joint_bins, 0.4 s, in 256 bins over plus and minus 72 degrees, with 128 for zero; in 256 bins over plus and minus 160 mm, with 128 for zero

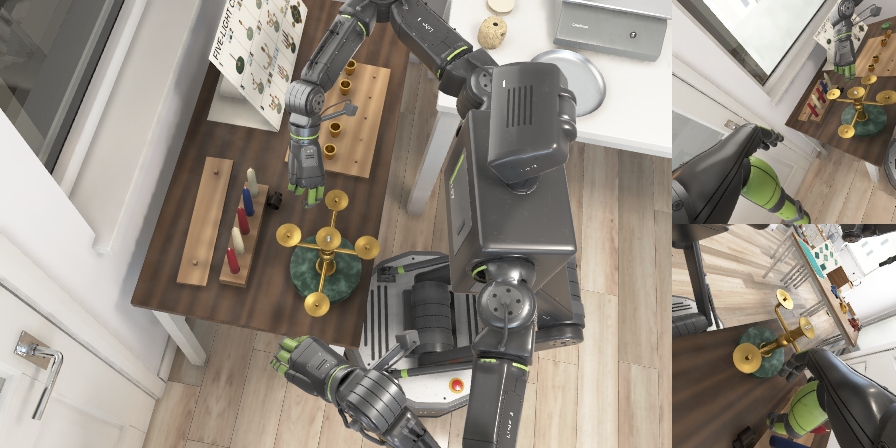R joints 93 54 -99 116 109 -53 -57, 394 -124 173, 19 0 -98, -27 96 -5, 51, tips 15 13 124, 24 80 125, 6 80 126, -10 40 66, -22 39 59. L joints 71 79 -27 115 108 -94 0, 361 324 400, 0 0 -100, -76 64 0, 96, tips 15 12 123, 21 -106 124, 4 -106 125, -13 -107 122, -28 -104 102. Torso joints 406. Base. Camera 382 533 1448, -4 -41 -91, -100 -1 5

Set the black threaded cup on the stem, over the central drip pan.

116 134 120 126 92 156 154 137 128 128 128 128 128 128 128 128 128 128 128 128 128 128 128 128 128 128 128 128 128 128 255 128 128 128 128 128 128 128 128 128 128 128 128 128 128 128 128 128 128 128
